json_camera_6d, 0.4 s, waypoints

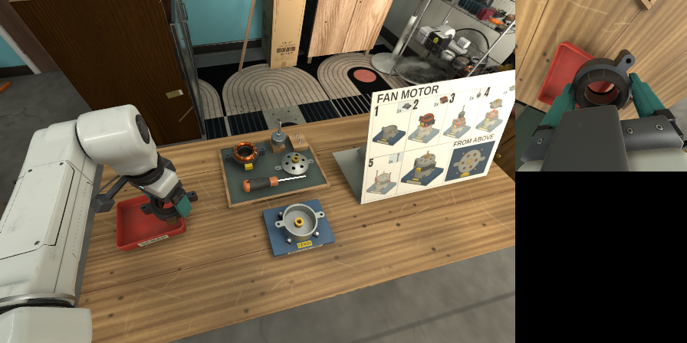R -205 70 520, 1 57 82, 89 37 -27, 84. Base. Head -12 56. Camera 576, 0 -56 -83
{"arm": {"position": [-0.205, 0.070, 0.520], "rotation": [0.456, -0.737, 0.499, 0.890, 0.370, -0.266], "gripper": 0.084}, "base": [0.000, 0.000, 0.000], "head": [-0.204, 0.973]}

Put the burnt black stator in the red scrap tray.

{"arm": {"position": [-0.281, 0.075, 0.537], "rotation": [0.442, -0.740, 0.507, 0.897, 0.364, -0.250], "gripper": 0.074}, "base": [0.000, 0.000, 0.000], "head": [-0.203, 0.973]}
